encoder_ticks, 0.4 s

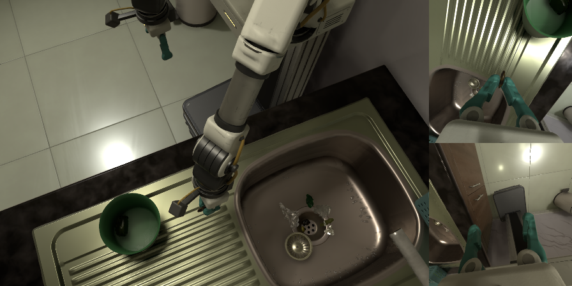R joints -33 19 9 117 -4 45 44, 335 60 1064, 0 0 -100, 0 -100 0, 72. L joints 44 35 10 111 -18 21 -21, 416 438 991, 20 17 -97, 0 -99 -17, 4. Torso joints 762. Camera 494 602 1780, -19 -33 -92, -87 49 1
1675,2261,2151,3380,2000,2555,2553,72,2549,2444,2158,3307,1840,2285,1804,4,762

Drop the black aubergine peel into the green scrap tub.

1675,2260,2151,3380,2000,2555,2553,72,2436,2564,2168,3095,1864,2368,1877,1,762
